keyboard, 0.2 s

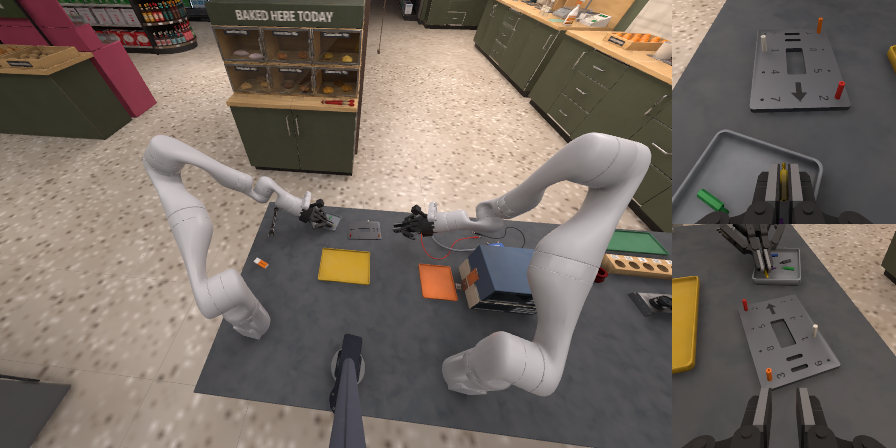R 261 732 562, -77 57 29, 36 0 93, 17. L -36 788 633, 79 61 -4, -5 0 -100, 5. Camera 820, 0 78 62, 100 0 0

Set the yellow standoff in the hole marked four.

L> d2 r12 k2 q2
